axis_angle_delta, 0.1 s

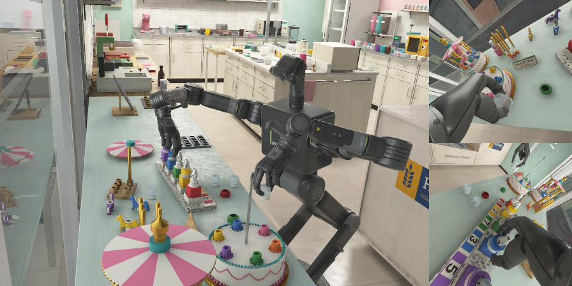R 513 -202 110, -1 0 -100, 14 99 0, 48, tips 15 15 124, 24 78 125, 7 78 125, -10 40 66, -21 39 60. L 485 329 164, 0 0 -100, -100 -6 0, 26, tips 15 -26 124, 23 -67 125, 7 -68 124, -10 -43 56, -22 -41 51. Base. Camera 1279 1147 724, -55 -76 -35, -82 57 5

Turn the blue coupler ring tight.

right position: 0.0 0.1 -0.1; rotation: 0.00 -0.01 1.00 31.0; gripper: 4.8; thumb: 0.0 0.0 0.0; index: 0.0 -0.1 0.0; middle: 0.0 0.0 0.0; ring: 0.0 0.0 -0.1; little: 0.0 0.0 0.0
left position: 0.0 0.0 0.0; rotation: -0.90 0.43 -0.10 0.1; gripper: 1.2; thumb: 0.1 -1.3 -0.3; index: -0.1 0.6 -0.1; middle: 0.0 0.7 -0.3; ring: 0.0 0.0 0.0; little: 0.1 0.0 0.0
base: 0.0 0.0 0.0
